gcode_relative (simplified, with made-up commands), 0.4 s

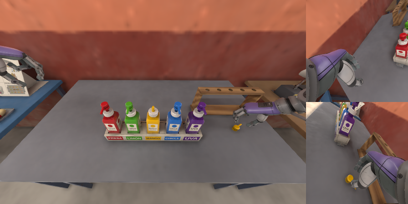R 460 -441 67, 0 0 -100, 55 84 0, 33, tips 15 23 124, 23 71 125, 7 71 125, -10 40 66. L 491 440 288, 0 0 -100, -86 50 0, 34, tips 15 -22 124, 23 -71 126, 6 -72 126, -10 -40 66. Base. Head 0 45. Camera 175 0 491, 71 0 -71, 0 -100 0

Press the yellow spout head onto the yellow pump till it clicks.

T1 G91 G1 X0.1 Y0.1 Z-38.8 A0.0 B-0.1 C-0.4 S23.1
T1 M100 (thumb) -0.2 6.8 -0.1
T1 M100 (index) 0.0 -7.1 0.0
T1 M100 (middle) 0.0 -7.9 0.0
T2 G91 G1 X0.0 Y0.0 Z0.0 A0.0 B0.0 C0.0 S34.1
